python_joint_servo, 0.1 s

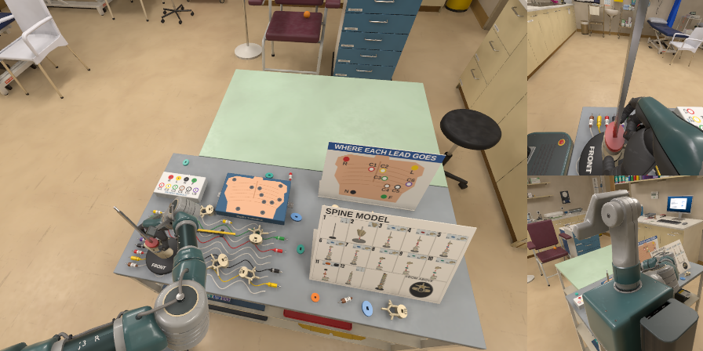R joints 65 56 -89 85 -52 63 130, 448 -166 125, -46 18 -87, 35 94 1, 36, tips 15 11 111, 15 81 111, 6 43 72, -10 41 61, -22 40 55. Torso joints 790. Base. Camera 209 -634 969, 56 15 -82, 20 -98 -5
arm.servo_j([1.132, 0.984, -1.547, 1.486, -0.909, 1.099, 2.266])
arm.gripper.move(0.036)
arm.move_thumb(0.015, 0.011, 0.111)
arm.move_index(0.015, 0.081, 0.111)
arm.move_middle(0.006, 0.043, 0.072)
arm.move_ring(-0.010, 0.041, 0.061)
arm.move_little(-0.022, 0.040, 0.055)
torso.move(0.790)
base.move(0.000, 0.000, 0.000)

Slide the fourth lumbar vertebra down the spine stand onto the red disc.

arm.servo_j([1.134, 0.985, -1.546, 1.489, -0.909, 1.099, 2.269])
arm.move_thumb(0.015, 0.012, 0.111)
arm.move_middle(0.006, 0.044, 0.074)
arm.move_ring(-0.010, 0.040, 0.064)
arm.move_little(-0.021, 0.039, 0.058)
